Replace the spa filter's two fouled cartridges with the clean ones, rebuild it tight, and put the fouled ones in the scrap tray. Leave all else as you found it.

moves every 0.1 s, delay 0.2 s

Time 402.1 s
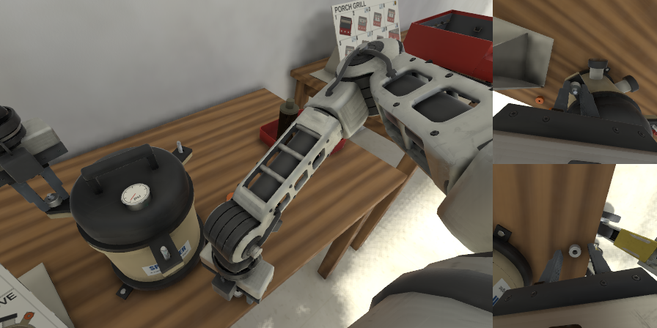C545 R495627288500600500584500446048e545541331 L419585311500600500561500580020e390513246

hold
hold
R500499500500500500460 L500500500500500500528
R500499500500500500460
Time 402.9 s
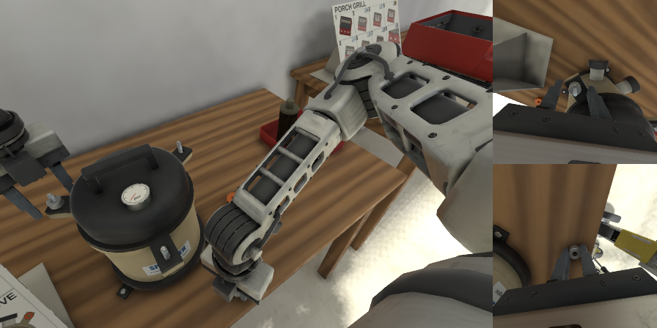C545 R495628288500600500584500446021e545542331 L419586311500600500560500580048e390514247

R500459502500498500500 L499472496
R499446502500496500500 L497472489
R495440502500492500500 L497479480e493487480
R490439501500488500500 L499488470e490489474
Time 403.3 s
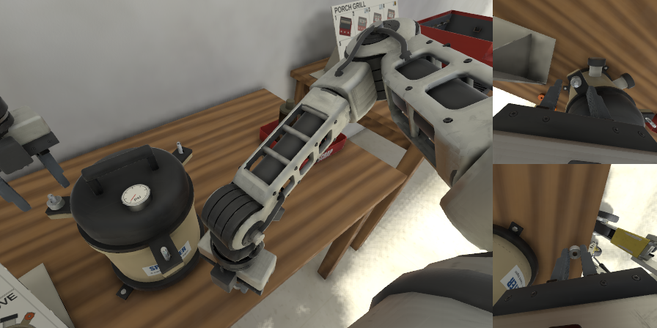C545 R495616289500600500585500448021e546535331 L418578309500600500560500580048e390511245

R483440500500485499500 L505502460
R476442498500484499500 L513517452
R470448497500485500500 L519529450
R466455496500486500500 L522535452e490509482
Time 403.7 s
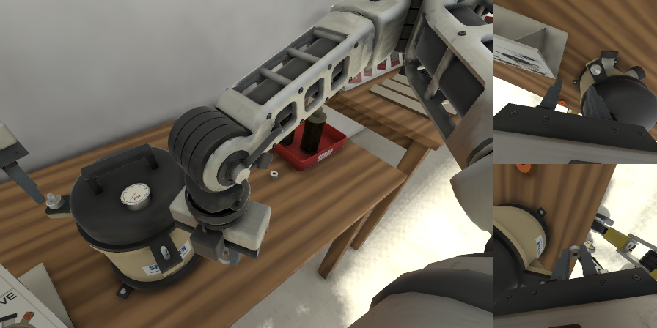C545 R490590290500600500593500464021e548518330 L419575295500600501561500580048e385507235

R465468495500488500500 L523540455e493510490
R468485495500490500500 L524544458
R476502497499493500500 L524546461
R486514499 L523547464
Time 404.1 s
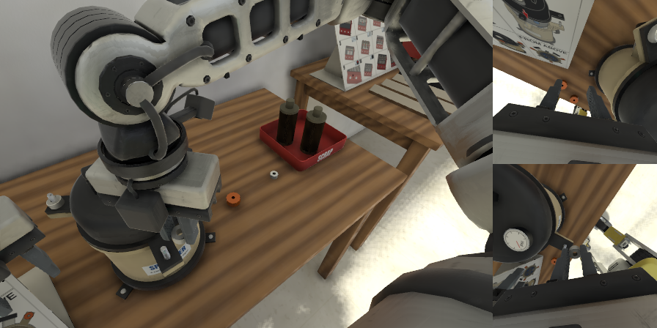C545 R476573288500600500598500483021e538509327 L428591275500600500560500580048e381511227

R494515500e493504500 L519543472
R497508500 L512535482e499532509
R499502500 L506522491e498525503
L502510496
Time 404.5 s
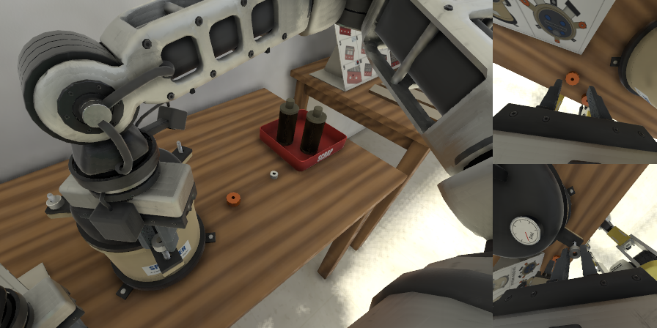C545 R471577287500600500599500487021e531511326 L437610261500600500561500580048e380521231

hold
hold
hold
R500506500 L500510501
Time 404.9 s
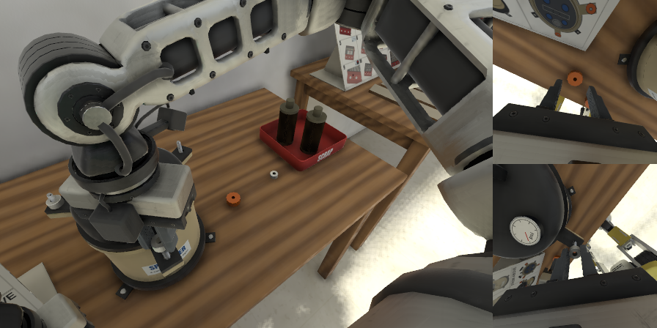C545 R471577287500600500599500487021e530510326 L438614259500600500560500580048e379527232

R500512500 L500521501e500519503
R500516500e497504501 L500526500e500527501
R499515500e496507501 L499525500e501523501
R500513499 L500520500e502514503
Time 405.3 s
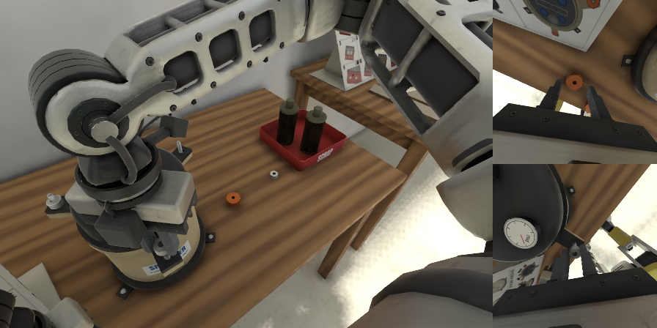C545 R471581287500600499599500487021e530512326 L438620260500600500560500580048e380531233

R500512500 L500513500e502509502
R500507500 L500506500
hold
hold
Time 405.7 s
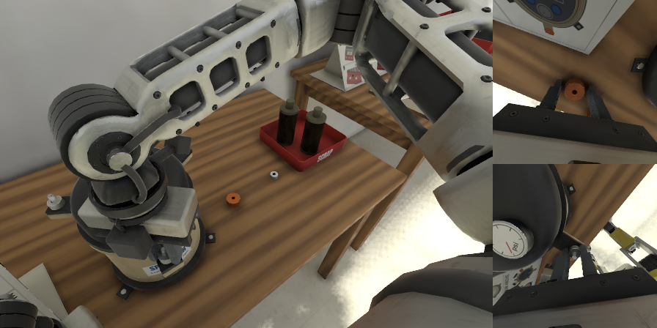C545 R471587287500600500599500487021e529515327 L438628260500600500560500580048e380539234

R500501500500500500527 L500500500500500500460
L500500500500500500460
L500500500500500500461
hold
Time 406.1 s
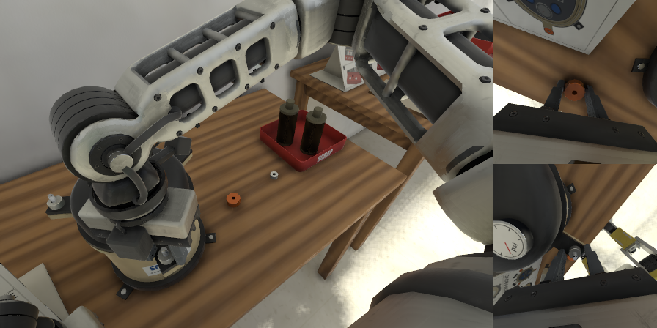C545 R471587287500600500599500487035e528515327 L438628260500600500560500580039e380539234

R500498500 L500497501
R500487500 L498486503500496500500
R501474501 L496472507500491500500
R503466503 L492459516500483500500
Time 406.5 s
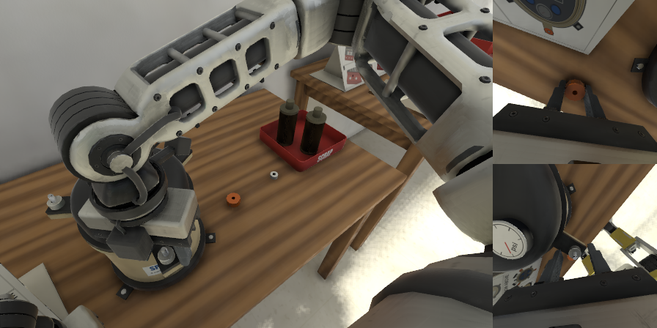C545 R471586287500600500599500487048e528515327 L438627260500600500560500580034e380539233

R506465505 L488451525500477501500e497472492
R512472511 L485448530500474500500e500471494
R520482518 L485448533500473500500e502471497
R529496529 L485450536500473500500
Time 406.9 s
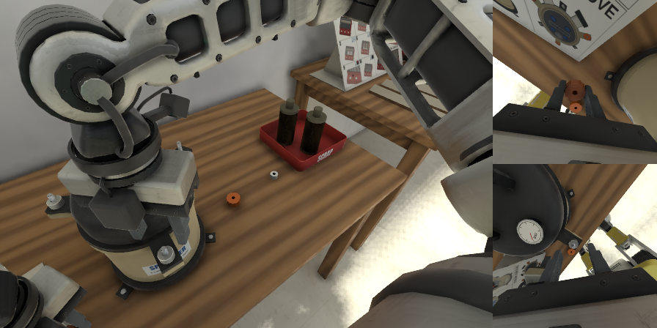C545 R473572289500600500599500487048e533509326 L434608268500600500536500593034e379529230

R536508539 L485453538500473500500
R537518545e553517503 L484455541500473500500
R534523547e548518499 L484458543500473500500
R530527548 L484463545500474501500
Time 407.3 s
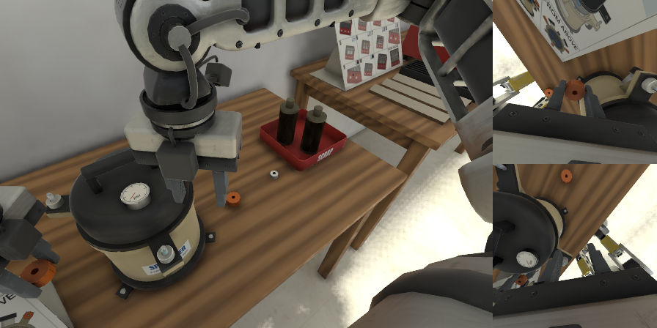C545 R486571302500600499599500487048e550511328 L427587284500600500496500600034e380518230

R527530549 L484470545500476501500
R525532549 L486483541500480500500
R524533549501500500500 L490497533501484500500
R523533548 L494510521501489500500
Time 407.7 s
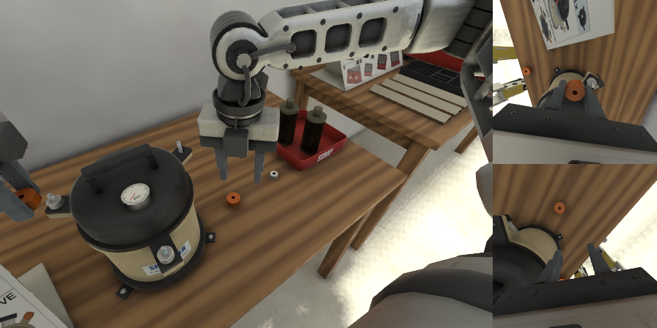C545 R498583323500600499599500487048e569520327 L421572303500600500460500592034e385512238

R524534547e513512496 L497516511500493501500
R523535547 L499512504
R523536546 L499504501501499500500
R522535544
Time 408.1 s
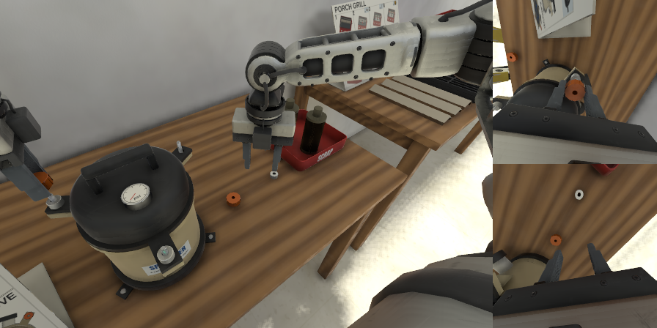C545 R509598343500600500599500487048e577527325 L419576311500600499447500585034e389514245

R520533540 L500500500500500500500
R513528528
R507521516
R501511506
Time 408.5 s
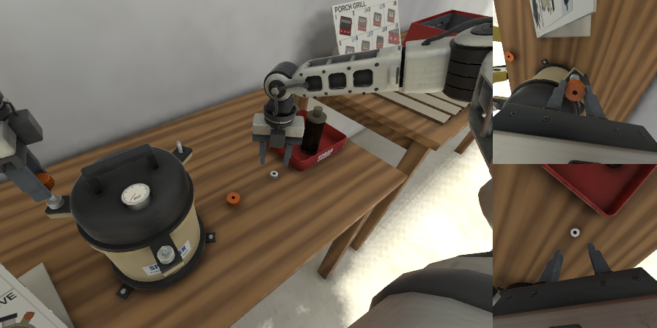C545 R518611360500600499599500487048e577533325 L419577311500600500446500584034e389514245

R500503502
hold
hold
hold
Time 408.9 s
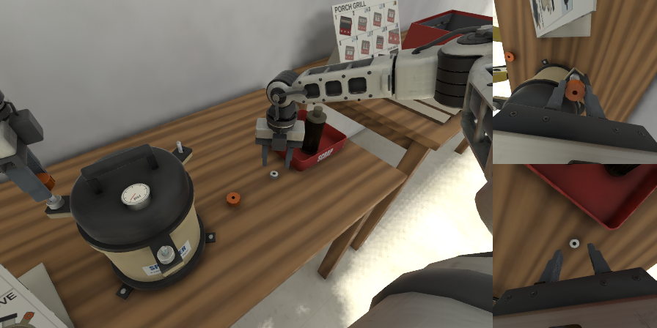C545 R520617364500600500599500487048e575536326 L419577311500600500447500585034e389514246

hold
R499509500 L500506500
R499519500 L499511500e500502501
R499523499 L499513500e500502501
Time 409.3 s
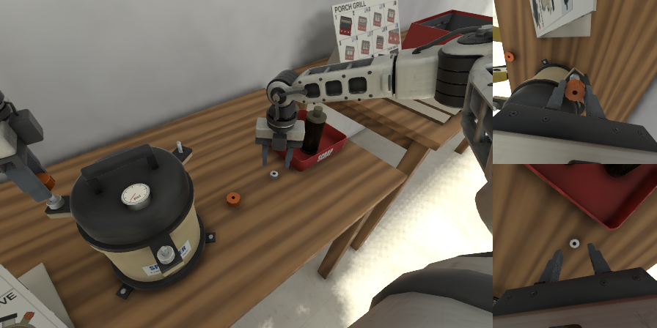C545 R519617364500600500599500487048e575536326 L419577311500600500447500585034e389514246

R499521499 L500511500
R500516500 L501507500
R500511500
R499505501
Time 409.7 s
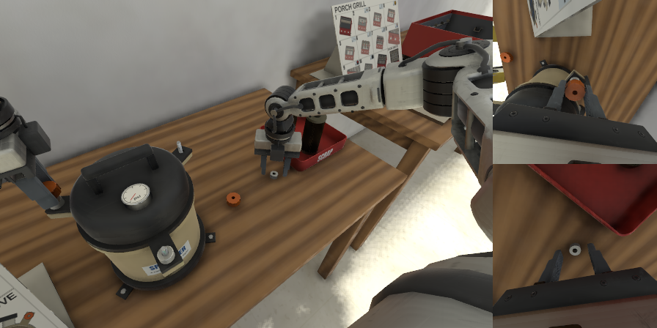C545 R519626364500600500599500487048e573540326 L419581311500600500447500585034e389516246

hold
R500500500
hold
R500500500500500500460
